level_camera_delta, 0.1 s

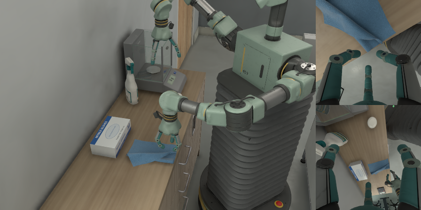R 5 693 1360, 0 100 0, 47 0 -88, 142, tips 0 -82 147, 71 41 147, -71 41 147. L 33 947 1002, 0 100 0, 34 0 94, 44, tips 0 30 146, 26 -15 147, -26 -15 146. Camera 1047, -1 59 81, 100 2 0

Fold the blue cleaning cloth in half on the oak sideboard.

R500500500500500500500 L497514505500482500505t500502500i502499500m497498500
